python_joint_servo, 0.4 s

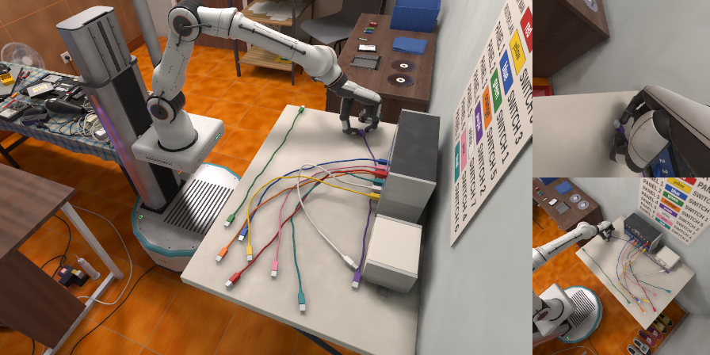R joints -9 23 88 -16 29 -36, 793 84 3, 27 -37 -89, 82 57 1, 11, tips 24 44 154, 25 88 157, 9 64 90, -14 61 80, -32 59 73. Torso joints 309. Base. Camera 835 -800 698, -29 62 -73, 93 37 -5
arm.servo_j([-0.152, 0.396, 1.530, -0.275, 0.501, -0.633])
arm.gripper.move(0.011)
arm.move_thumb(0.024, 0.044, 0.154)
arm.move_index(0.025, 0.088, 0.157)
arm.move_middle(0.009, 0.064, 0.090)
arm.move_ring(-0.014, 0.061, 0.080)
arm.move_little(-0.032, 0.059, 0.073)
torso.move(0.309)
base.move(0.000, 0.000, 0.000)

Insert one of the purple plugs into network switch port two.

arm.servo_j([-0.066, 0.447, 1.426, 0.057, 0.664, -0.846])
arm.gripper.move(0.009)
arm.move_thumb(0.024, 0.045, 0.154)
arm.move_index(0.025, 0.087, 0.157)
arm.move_middle(0.009, 0.063, 0.093)
arm.move_ring(-0.014, 0.060, 0.081)
arm.move_little(-0.031, 0.059, 0.074)
